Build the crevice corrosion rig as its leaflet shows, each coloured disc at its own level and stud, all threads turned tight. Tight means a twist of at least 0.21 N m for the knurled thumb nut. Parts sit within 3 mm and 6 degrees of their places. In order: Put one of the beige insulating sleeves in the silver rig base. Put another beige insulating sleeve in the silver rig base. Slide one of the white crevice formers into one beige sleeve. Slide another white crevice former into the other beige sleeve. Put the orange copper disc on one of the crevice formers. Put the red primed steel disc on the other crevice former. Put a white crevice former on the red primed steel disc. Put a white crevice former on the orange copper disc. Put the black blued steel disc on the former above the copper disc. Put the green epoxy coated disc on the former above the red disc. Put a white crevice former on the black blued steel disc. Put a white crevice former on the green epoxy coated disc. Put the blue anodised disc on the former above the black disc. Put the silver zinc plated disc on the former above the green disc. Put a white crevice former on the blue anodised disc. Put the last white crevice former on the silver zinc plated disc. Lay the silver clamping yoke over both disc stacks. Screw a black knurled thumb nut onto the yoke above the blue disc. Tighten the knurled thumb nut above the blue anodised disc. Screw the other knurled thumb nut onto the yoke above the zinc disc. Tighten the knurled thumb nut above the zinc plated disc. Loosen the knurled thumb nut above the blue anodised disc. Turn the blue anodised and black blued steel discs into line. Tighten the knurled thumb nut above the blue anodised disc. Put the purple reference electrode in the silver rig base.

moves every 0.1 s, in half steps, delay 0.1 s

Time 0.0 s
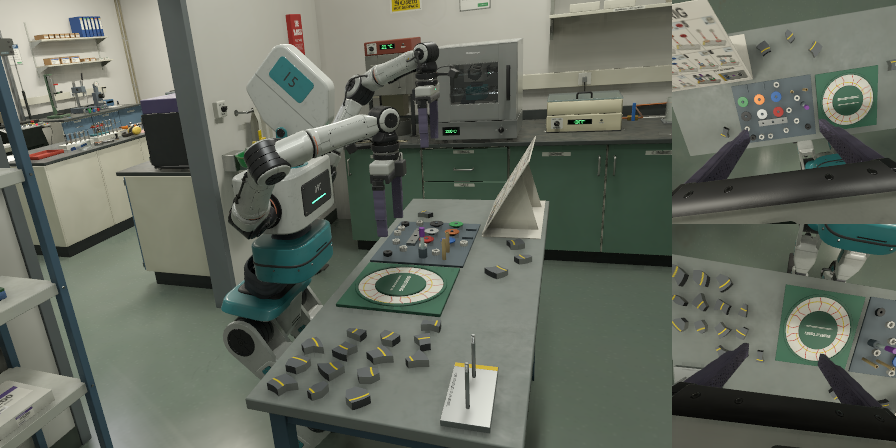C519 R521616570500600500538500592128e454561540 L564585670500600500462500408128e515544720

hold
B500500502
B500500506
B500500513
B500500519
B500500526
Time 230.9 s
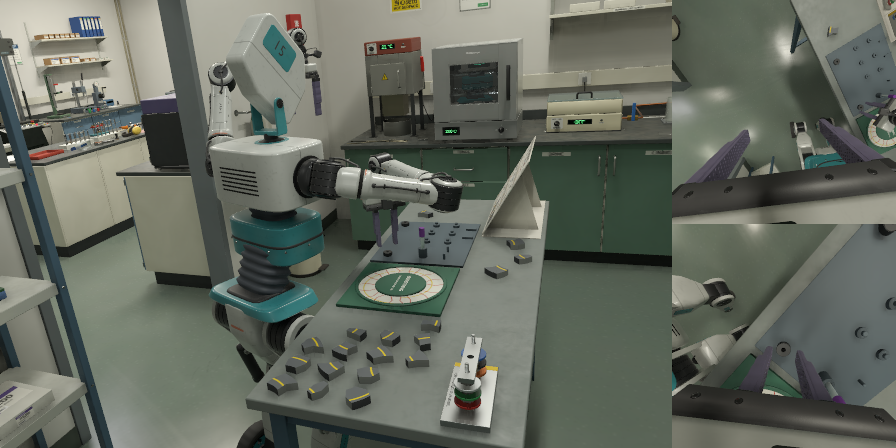C519 R524663659501600500598499520043e560605594 L464564749500600500572500431128e400523721

R502514501
R502530501
R500540500501500503500
R500540500501500503479
R500526500
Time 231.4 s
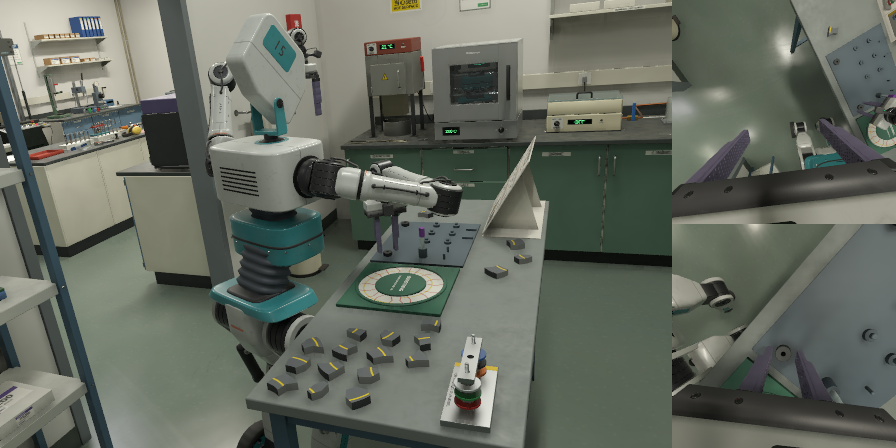C519 R524670659500600500598500520043e559608593 L465564749500600500572500431128e400523721

R500510500
hold
hold
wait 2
R500488500501500498490
R500468500
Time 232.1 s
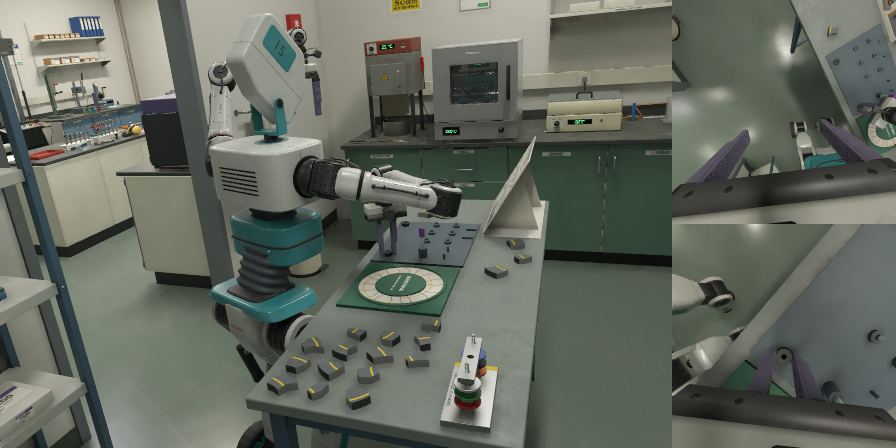C519 R524672659499600500598501520029e559609592 L464564749500600500572500431128e400523721

R500438500
R506416496
R530408480498496499500
R554412463497494501500
R575426445497492501500
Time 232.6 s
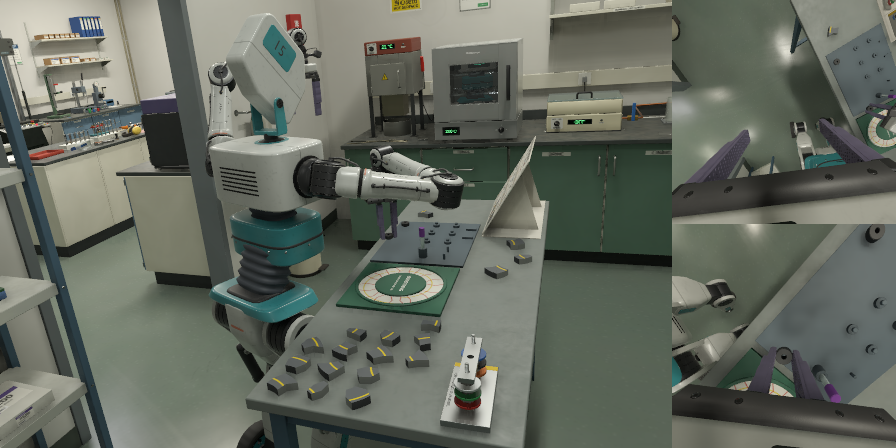C519 R529652656501600501598499522029e561599588 L464564749500600500572500431128e400523721

R589442432498492499500
R596454424500490500500
R596462420500490500500
R593470415498490499500
R591476410499490497500
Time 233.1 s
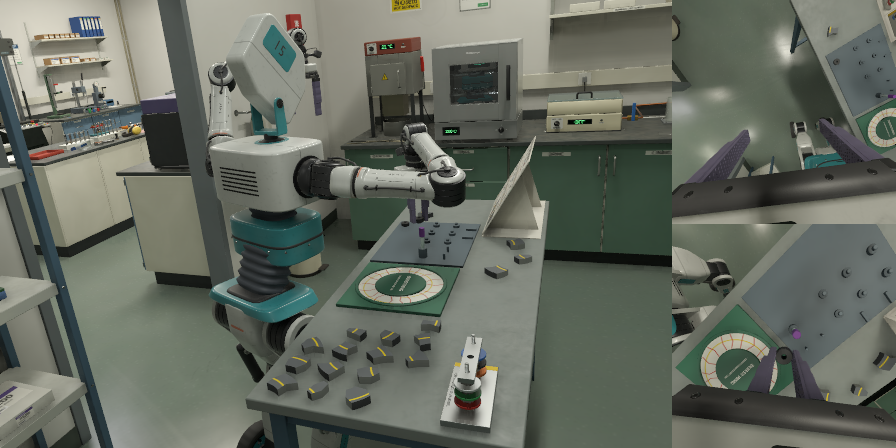C519 R551638638499600501596500529029e556592566 L465564749500600500572500431128e400523721

R586480404499490497500
R582482398499490497500
R575484394498490499500
R568486390498488499500
R559490385496488499500
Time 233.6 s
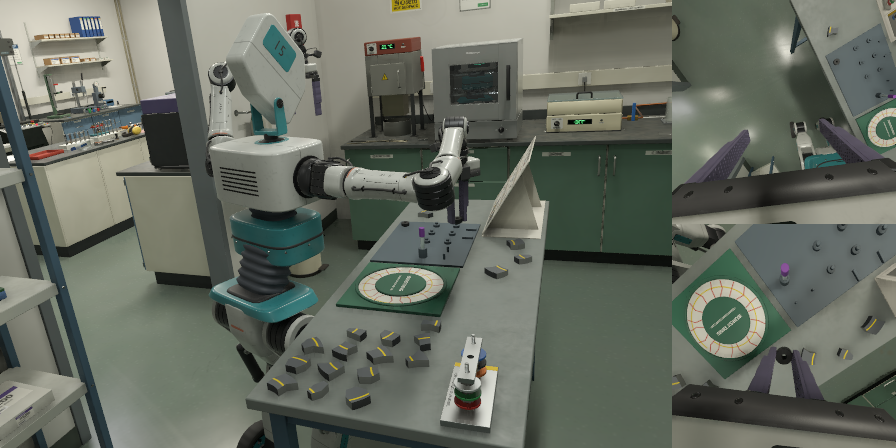C519 R574632611499600501592500538029e544586545 L465564749500600500572500431128e400523721

R550494380499490497500
R538496376499490497500e446486453
R527498372498490499500e448490460
R515500370498490499500e442492460
R505502369498490499500
